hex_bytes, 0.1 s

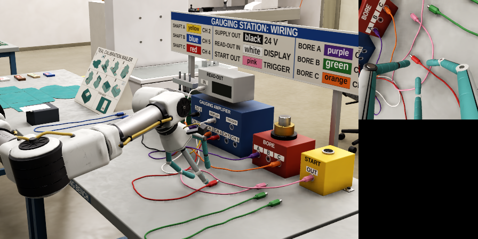R 58 547 1322, 43 80 41, -58 60 -56, 44, tips 0 -28 199, 25 14 200, -25 14 200. Base. Camera 1447, 0 28 96, 100 1 0

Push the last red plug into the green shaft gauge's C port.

7FE7EA8097EF7FD803BF8800800800800800800800800800800800800
